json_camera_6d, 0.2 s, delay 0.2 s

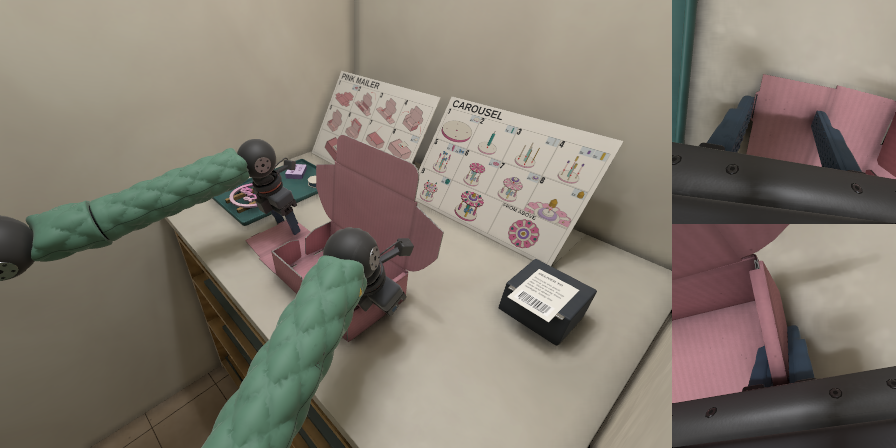R 103 162 744, 38 54 75, 64 43 -63, 9. L -128 1 980, 25 72 65, 66 36 -65, 61. Base. Camera 589, -3 -81 -58
{"right": {"position": [0.103, 0.162, 0.744], "rotation": [0.665, -0.723, 0.186, 0.645, 0.430, -0.632], "gripper": 0.009}, "left": {"position": [-0.128, 0.001, 0.980], "rotation": [0.704, -0.596, 0.385, 0.664, 0.362, -0.654], "gripper": 0.061}, "base": [0.000, 0.000, 0.000]}

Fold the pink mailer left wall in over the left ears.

{"right": {"position": [0.103, 0.168, 0.752], "rotation": [0.656, -0.737, 0.164, 0.644, 0.433, -0.631], "gripper": 0.008}, "left": {"position": [-0.127, -0.012, 0.967], "rotation": [0.720, -0.552, 0.421, 0.604, 0.198, -0.772], "gripper": 0.060}, "base": [0.000, 0.000, 0.000]}
